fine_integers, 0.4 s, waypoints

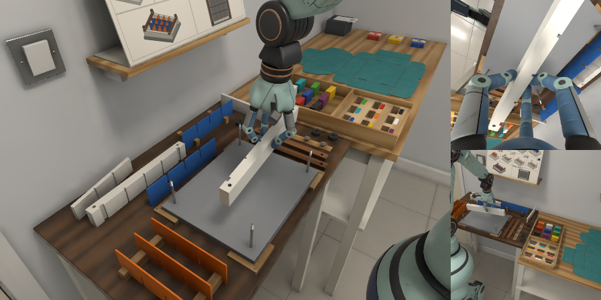R 367 -69 153, 8 1 -100, 100 1 8, 17, tips 0 -25 146, 9 7 142, -10 7 141. Base. Camera 115 436 554, 46 -65 -61, -82 -57 -2
36658,-6941,15333,21764,21917,960,1696,0,-2521,14619,949,728,14151,-984,733,14142,0,0,0

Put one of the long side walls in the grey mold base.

30251,-5276,13872,22318,22171,98,232,0,-745,13808,947,-265,13965,-1080,-260,14053,-66,-31,4
